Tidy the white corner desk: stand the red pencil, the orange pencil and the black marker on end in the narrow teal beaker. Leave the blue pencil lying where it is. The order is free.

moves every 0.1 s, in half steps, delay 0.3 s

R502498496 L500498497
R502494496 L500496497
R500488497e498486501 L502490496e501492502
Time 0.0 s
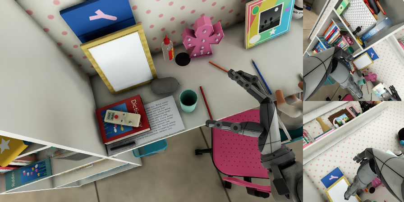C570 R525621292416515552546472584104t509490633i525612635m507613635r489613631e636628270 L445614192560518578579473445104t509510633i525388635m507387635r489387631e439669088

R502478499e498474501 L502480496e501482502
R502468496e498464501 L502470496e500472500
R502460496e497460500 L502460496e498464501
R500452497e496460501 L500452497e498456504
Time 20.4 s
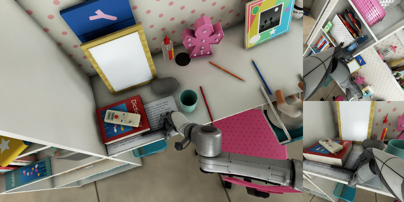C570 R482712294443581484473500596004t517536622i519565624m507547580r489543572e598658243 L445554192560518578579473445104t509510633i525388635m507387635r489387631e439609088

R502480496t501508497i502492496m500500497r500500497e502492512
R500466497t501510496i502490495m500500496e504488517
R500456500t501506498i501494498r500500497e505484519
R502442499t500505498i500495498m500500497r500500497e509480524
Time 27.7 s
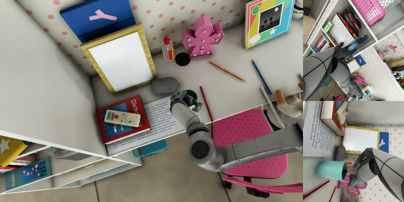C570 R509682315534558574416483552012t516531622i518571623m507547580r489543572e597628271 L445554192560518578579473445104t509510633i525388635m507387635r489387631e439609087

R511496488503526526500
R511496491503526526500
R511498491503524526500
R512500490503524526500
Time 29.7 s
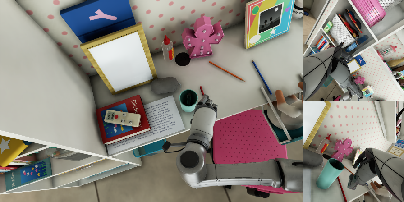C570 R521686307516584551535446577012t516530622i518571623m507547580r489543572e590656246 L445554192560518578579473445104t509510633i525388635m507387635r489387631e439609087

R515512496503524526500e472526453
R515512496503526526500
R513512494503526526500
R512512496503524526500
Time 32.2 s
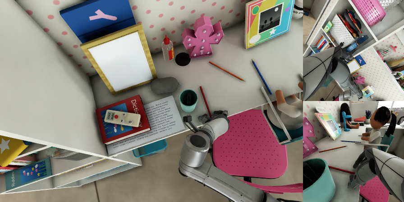C570 R529712308487582556597499523012t516530622i518571623m507547581r489543572e577671217 L445554192560518578579473445104t509510633i525388635m507387635r489387631e439609087

hold
R502502499t500501501i500499501
Rt500503501i500496501
Rt500504501
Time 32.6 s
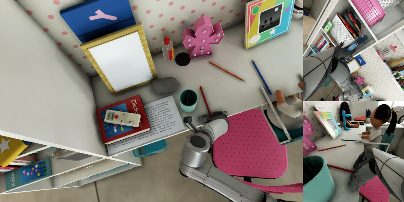C570 R529713308487582556597500523011t517531621i518571623m507547581r489543572e576670217 L445554192560518578579473445104t509510633i525388635m507387635r489387631e439609087

R503502498t501504500i501495500
Rt501505500i501495500
Rt501505500i501495500
Ri500495500
Rt501504500i500495500
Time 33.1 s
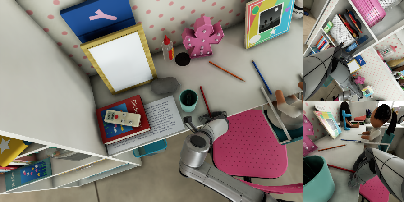C570 R529713308487582556597500523006t517535622i518567624m507547581r489543572e577671217 L445554192560518578579473445104t509510633i525388635m507387635r489387631e439609087

R502498499t501504500i500495500
R502492499t501504500i501495500
R502480499t501504500i501496500
R502468499t500502499i500498498e502498509
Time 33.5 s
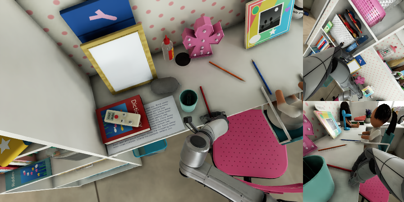C570 R529713308487582556597500523000t518540622i519561624m507547581r489543572e577671217 L445554192560518578579473445104t509510633i525388635m507387635r489387631e439609087

R502456499t501506497i501494496m500500497r500501498e502498512
R502442499t501510495i502490494r500500497e499496511
R503436500t501512495i502489494m500500496r500500497
R501458502t501512495m500500497r500500497
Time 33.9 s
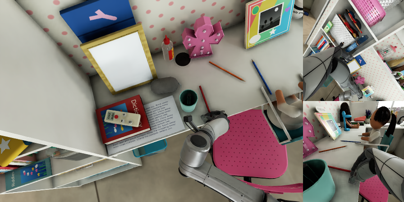C570 R529710308487582555597500523000t518542623i520558624m507547581r489543572e577671218 L445554192560518578579473445104t509510633i525388635m507387635r489387631e439609088

R500486500t501512495m500500497r500500497
Rt501510496i502491496m500500497r500500497
Rt501507498i501495498m500500497r500500497
R502496499499498498500t501505498i501496498m500500497r500501497
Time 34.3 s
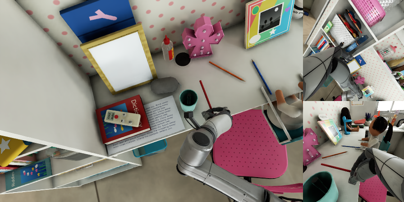C570 R530699308486582555597500523000t518542622i519558623m507547576r489543568e577670219 L445554192560518578579473445104t509510633i525388635m507387635r489387631e439609087

R500482500494490489500m500500497r500501497
R498466501489482480500m500500497
R495460504486478476500m500501497r500501498
R494458505484476474500e481492518
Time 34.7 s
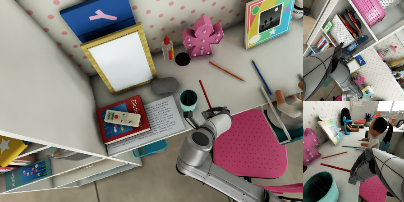C570 R529698308487582555597500524000t518542623i520558624m507547573r489544564e577670219 L445554192560518578579473445104t509510633i525388635m507387635r489387631e439609088

R492456506484476474500t501506498i501495498r500502499e466494502
R492456506484476474500t501507497i501494497e460494498
R489456506486476476500t501508497i501493497m500500499e459492500
R492456506486478476500t501509496i501492496r500500499e459492500
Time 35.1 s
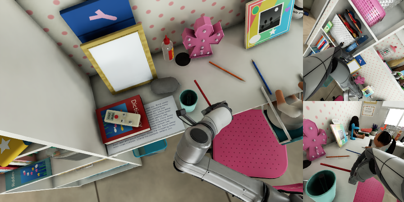C570 R528691308494589545591487540000t518542622i520558624m507548569r489545561e576668224 L445554192560518578579473445104t509510633i525388635m507387635r489387631e439609088

R491456507486478476500t501510495i501491495e457490501
R489460506486476473500t502511495i502490495e463488509
R488460507486476473500t502512495i502490494e466488512
R489460509486476476500t502512495e467486513
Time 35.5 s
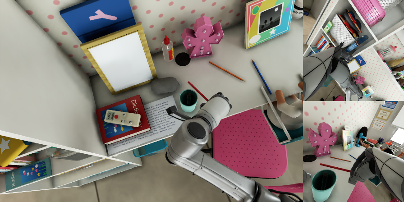C570 R527682310504594533578476558000t518542622i520558624m507548568r489547561e568667224 L445554192560518578579473445104t509510633i525388635m507387635r489387631e439609087

R489462509486476476500t502512495i501489494e466486509
R489464509486478476500e468484511
R488466507486478476500e465484508
R488466507487476474500t502510495i500491495e470484511
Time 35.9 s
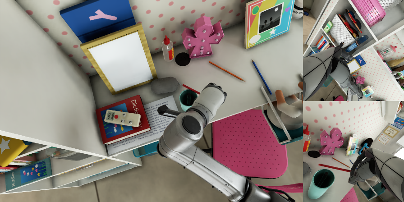C570 R525673311518595524561470574000t518542622i520558624m507548568r489546560e561664225 L445554192560518578579473445104t509510633i525388635m507387635r489387631e439609088

R488468507487476474500t502509496i500492496e476484514
R489470506486476476500t502508497i500493497e472482510
R489472506486476476500t502505498i501496498e473482511
R488474507486476476500t502506497
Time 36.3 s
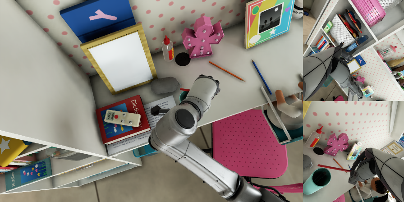C570 R522666313532593518541469586000t518542622i520558624m507548568r489546560e554661227 L445554192560518578579473445104t509510633i525388635m507387635r489387631e439609087

R488474507486476476500
R488476507486478476500t501505498r500500501
R488480507486478476500m500500501
R489482506486476476500
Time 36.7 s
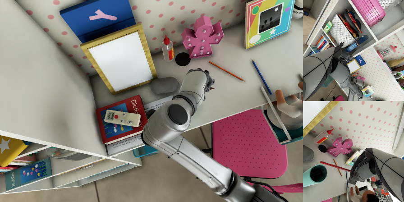C570 R520659315549586514515475596000t518542622i520558624m507548568r489546560e550657232 L445554192560518578579473445104t509510633i525388635m507387635r489387631e439609087

R489486506484476477500
R489488506484476477500
R491494505486478476500
R491502505488482479500
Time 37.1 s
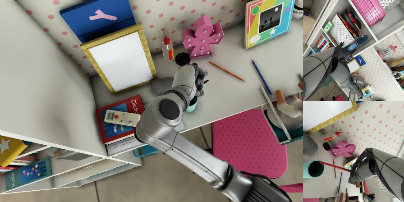C570 R517655317562577515494486599000t518542622i520558624m507548569r489546561e549654236 L445554192560518578579473445104t509510633i525388635m507387635r489387631e439609087

R495502504493488488500
hold
R503498498
hold
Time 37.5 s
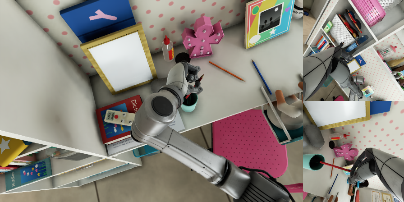C570 R515654319572567518478498598000t518542622i520558624m507548569r489546561e548652238 L445554192560518578579473445104t509510633i525388635m507387635r489387631e439609087

hold
hold
R500512497506502495500
R500528497514502489500
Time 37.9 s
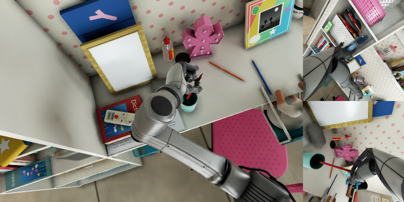C570 R515654319572567518477499597000t518542622i520558624m507548569r489546561e549653238 L445554192560518578579473445104t509510633i525388635m507387635r489387631e439609087

R500546497
R499560498503500498500t502507497i500495498
R496568498i500494497m500500499
R496570498t502508496i501494497r500500499
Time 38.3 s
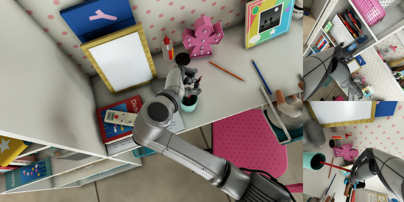C570 R515658319576562521478494597000t518542622i520558624m507548569r489546561e550654237 L445554192560518578579473445104t509510633i525388635m507387635r489387631e439609087

R496564498t502509496i501493496
R498554497t503510496i502491496
R499542498t503511495i502490495
R499530498t502510495i501492496
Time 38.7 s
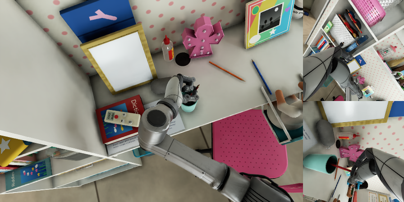C570 R514673319577561521478494597000t518543622i519558624m507548568r489546560e551656234 L445554192560518578579473445104t509510633i525388635m507387635r489387631e439609087

R500514497t502507497i500495498m500501500
R502502499t502505497i501497498
R502498499t502505497r500500501
Rt502505498m500500501
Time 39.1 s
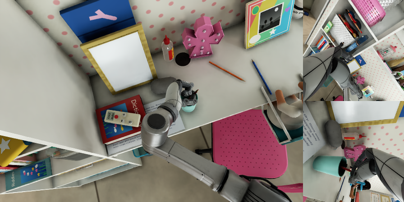C570 R513682319576561521478494597000t518543622i519558624m507548568r489546560e551657233 L445554192560518578579473445104t509510633i525388635m507387635r489387631e439609087

Rt501504498i500497499
Rt501501500i500499500m500499500r500500499
R500496497t500499500i500500501m500500499r500500499
R499494498i500501500
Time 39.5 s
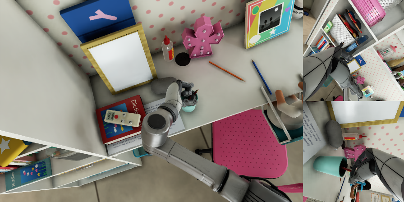C570 R513682319576561521478494597000t518543622i520558623m507549568r489546561e551657232 L445554192560518578579473445104t509510633i525388635m507387635r489387631e439609087

R499494498t500499500
R499496498t500499500i500502500
R499496498t500497500i500503500
R500496497t499493500i499507500m500499505r500498504
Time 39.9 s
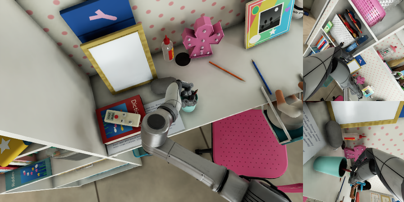C570 R513682319576561521478494597000t518541622i519559624m507549567r489546560e551657232 L445554192560518578579473445104t509510633i525388635m507387635r489387631e439609087

Rt498491500i498510500m500498508r500499506
Rt498490500i498510500m499499509r500499507
Rt499494500m499500506r500499506
Rt500499500i500500499m500500505r500499505
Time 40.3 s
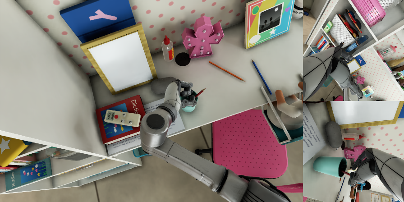C570 R513682319576561521478494597003t517537622i519564624m507548570r489545562e550657232 L445554192560518578579473445104t509510633i525388635m507387635r489387631e439609087

R496484498t500501500i500499500m500500502
R488464497m500500502
R490452500502504509500
R503450507503510520500
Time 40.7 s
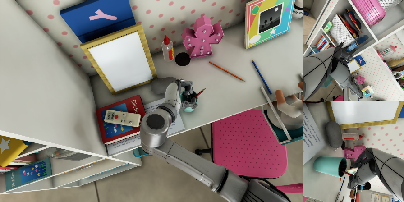C570 R513681319576561521478494597013t516530622i518571623m507547579r489544570e550657232 L445554192560518578579473445104t509510633i525388635m507387635r489387631e439609087

R517458515504514527500r500499501
R528468519507516531500
R536478520507516531500
R539486520505516532500
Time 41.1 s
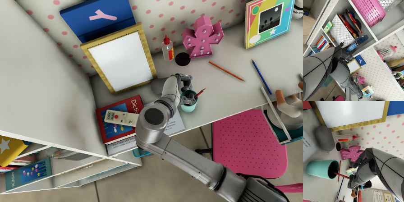C570 R511672320570569519483490598012t516530622i518571624m507547580r489544571e548655234 L445554192560518578579473445104t509510633i525388635m507387635r489387631e439609087

R543492522505516532500e522506508
R544496523507516531500
R546500522508516532500
R546504522508516532500
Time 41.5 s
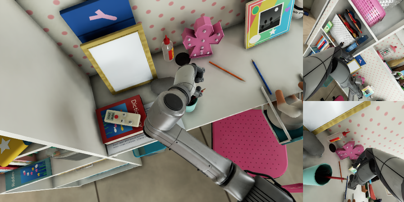C570 R518669324553583514499484599012t516531622i518571624m507547580r489543572e551656235 L445554192560518578579473445104t509510633i525388635m507387635r489387631e439609087

R549508522505516532500
R550512524505516532500
R550516524507516531500
R550518521507516531500
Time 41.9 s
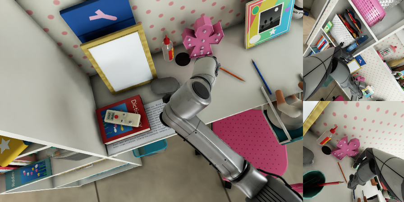C570 R527670330533593513515481597012t516531622i518571624m507547580r489543572e557659235 L445554192560518578579473445104t509510633i525388635m507387635r489387631e439609087

R550522521508516532500
R550526521508516532500
R550530521505516532500
R550532521505516532500
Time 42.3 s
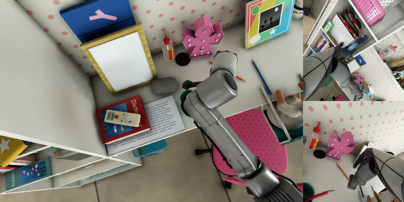C570 R538676336508599515533484593012t516531622i518571624m507547580r489543572e564662232 L445554192560518578579473445104t509510633i525388635m507387635r489387631e439609087

R549538520508516532500
R548542518508516532500
R545546518508516532500
R542552517507516531500
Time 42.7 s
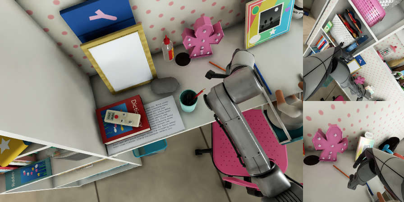C570 R547682341488598518546489588012t516531622i518571624m507547580r489543572e568664231 L445554192560518578579473445104t509510633i525388635m507387635r489387631e439609087

R537560514504514525500
R526562510504508517500
R517546505503504507500e515504496
R507520499
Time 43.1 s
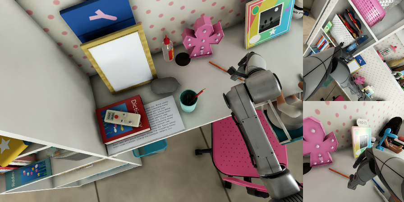C570 R556693346468591525558498582012t516531622i518571624m507547580r489543572e572666227 L445554192560518578579473445104t509510633i525388635m507387635r489387631e439609088

hold
R499496496500500500500
hold
R499498498
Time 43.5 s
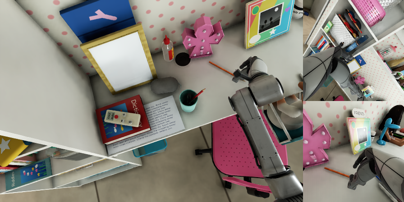C570 R558702347464589527560500580012t516531622i518571624m507547580r489543572e575667226 L445554192560518578579473445104t509510633i525388635m507387635r489387631e439609088

R497514502
R492536509
R489544509
R494540505
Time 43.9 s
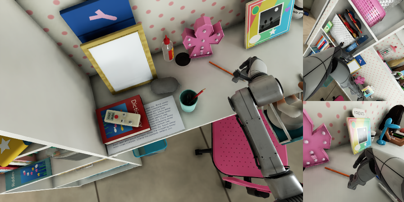C570 R558702347464589527560500580012t516531622i518571624m507547580r489543572e575667226 L445554192560518578579473445104t509510633i525388635m507387635r489387631e439609088

R500532500
R500522497
R500512497
hold
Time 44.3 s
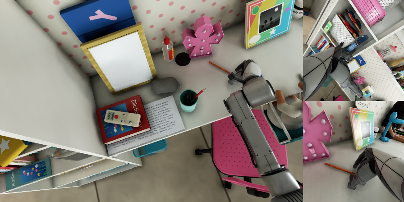C570 R556712349464589527560501580012t516531622i518571624m507547580r489543572e574666228 L445554192560518578579473445104t509510633i525388635m507387635r489387631e439609088

hold
hold
hold
R500502497t500503500i500497500
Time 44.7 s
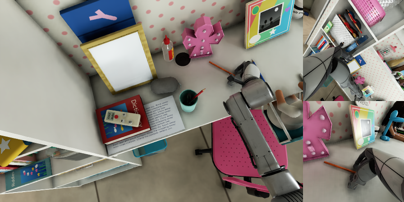C570 R556713349464589527560500580012t516531622i518571623m507547580r489543572e574666228 L445554192560518578579473445104t509510633i525388635m507387635r489387631e439609087

R500500497t501504500i501495500
hold
Rt500504500i500496500
Rt501504501i500496501
Ri500496501
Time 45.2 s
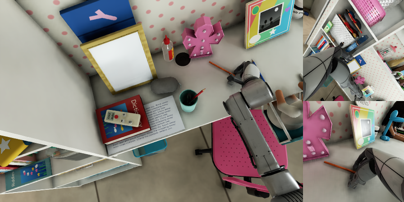C570 R556713349464589527560500580008t517534622i518568623m507547580r489543572e574666228 L445554192560518578579473445104t509510633i525388635m507387635r489387631e439609088

Rt500504500i500496500
Rt501505500i501495500
R502498499t501505500i501495500
R502490499t501505500i501495500
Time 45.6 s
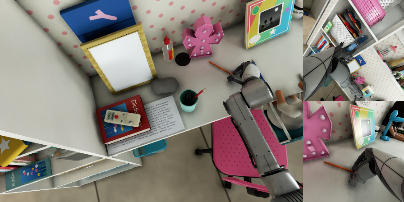C570 R556713349464589527560500580001t518538622i519564624m507547580r489543572e574666228 L445554192560518578579473445104t509510633i525388635m507387635r489387631e439609088

R502480499t501505500i500495500
R500466497t500503499i500498499r500500499
R500454497t501505497i501495496m500500497r500500497
R500442497t500506496i501494495
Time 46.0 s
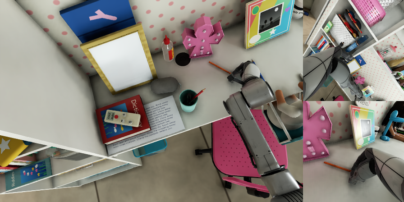C570 R556712349464589527560500580000t518543623i520559624m507547580r489543572e574666228 L445554192560518578579473445104t509510633i525388635m507387635r489387631e439609088

R502436499t501509497i501491496m500500496r500500497
R502456499t501509497i501492497m500500497r500500497
Rt501510496i502491496m500500497r500500497
Rt501509496i502492496m500500497r500500497
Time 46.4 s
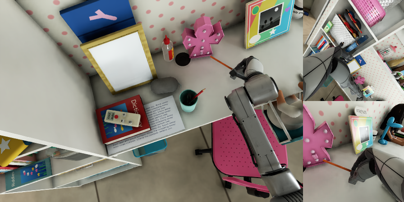C570 R556702349464589527560500580000t518543622i520558623m507547577r489543569e573666228 L445554192560518578579473445104t509510633i525388635m507387635r489387631e439609088

Rt501507497i501495497m500500497r500501497
R500494497500498497500m500500497r500501497
R495478494497492487500m500500497
R488460492496488475500m500501497r500501498
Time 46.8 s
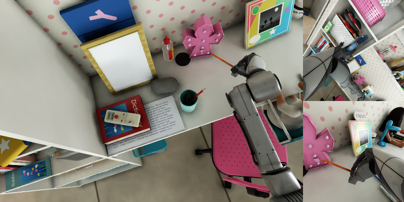C570 R556699349464589527560500580000t518543623i520558624m507547573r489543565e573666228 L445554192560518578579473445104t509510633i525388635m507387635r489387631e439609088

R482452487495486471500t501507497i501494497
R475450482493484469500t501509497i501493497m500501498r500501499
R471450480493484469500t501510496i501492496r500501499
R468452479493484469500t501511495i501491495
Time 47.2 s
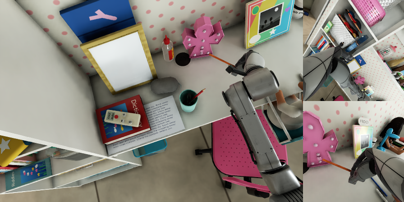C570 R555693348474594523555495584000t518543623i520558624m507548569r489545562e573665230 L445554192560518578579473445104t509510633i525388635m507387635r489387631e439609088

R466452476492482471500t501512495i502489495r500501499e488486520
R464452475492482471500t501513494i502488494
R463456473493484469500t501513494
R463456473493484469500t501513494
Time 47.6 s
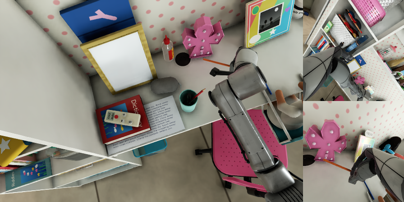C570 R549683343494598516542487590000t518543623i519558624m507549568r489546561e570663233 L445554192560518578579473445104t509510633i525388635m507387635r489387631e439609088

R462456474493484469500t501513494
R460460473492484471500t501513494
R459462471492484471500t501513494
R461464470493484469500t501513494
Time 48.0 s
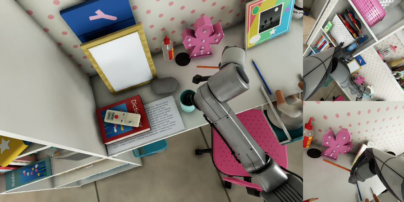C570 R540673337519598512525484595000t518543623i519558624m507549568r489546560e566660236 L445554192560518578579473445104t509510633i525388635m507387635r489387631e439609087

R461466470493484469500t501513494
R460468473493486469500t501513494
R460470473492486471500t501513494
R462474472492484471500t501513494
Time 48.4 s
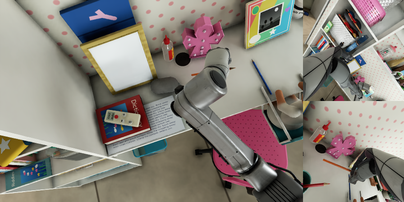C570 R533666332537592511511484598000t518543623i519558624m507549568r489546560e562658238 L445554192560518578579473445104t509510633i525388635m507387635r489387631e439609087

R462476472493484469500t501513494
R462478472493484469500t501512494i502490494
R463482473492484471500t501513494i502489494
R464488475492484471500t501513494
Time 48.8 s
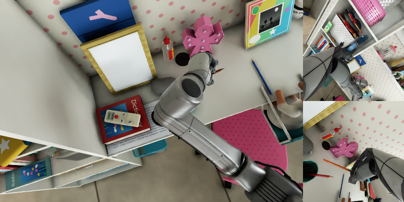C570 R525660326556582512496488599000t518543623i519558624m507549568r489546560e556655240 L445554192560518578579473445104t509510633i525388635m507387635r489387631e439609087

R467496475493486472500t500510496i501492496
R473502478495488478500t500507497i501495498
R486502486497494487500t500507497
R498500494499498496500t500507497
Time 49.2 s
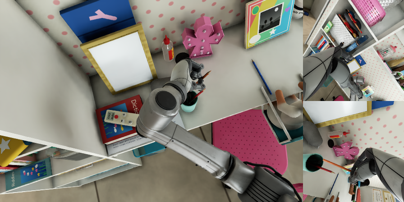C570 R517656321572567516482496598000t518543623i519558624m507549568r489546560e552652241 L445554192560518578579473445104t509510633i525388635m507387635r489387631e439609087

Rt500507497
Rt500507497
R502500499500500500500t500508496i501494497
R500510497505500491500t500508496
